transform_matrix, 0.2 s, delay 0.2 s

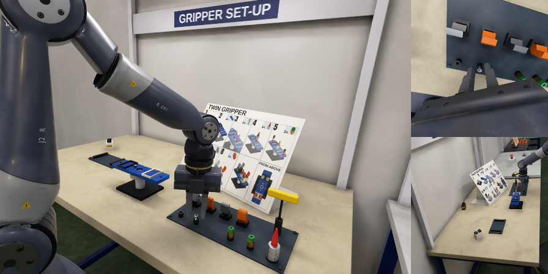R 382 -141 36, -1 0 -100, 50 -87 0, 24. Base. Camera -42 -423 373, 82 51 -26, 54 -84 5
matrix: 0.869 0.495 -0.005 0.382 0.495 -0.869 0.002 -0.141 -0.004 -0.005 -1.000 0.036; gripper: 0.024
base: 0.000 0.000 0.000

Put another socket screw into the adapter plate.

matrix: 0.869 0.495 -0.004 0.382 0.495 -0.869 0.002 -0.141 -0.002 -0.004 -1.000 0.034; gripper: 0.000
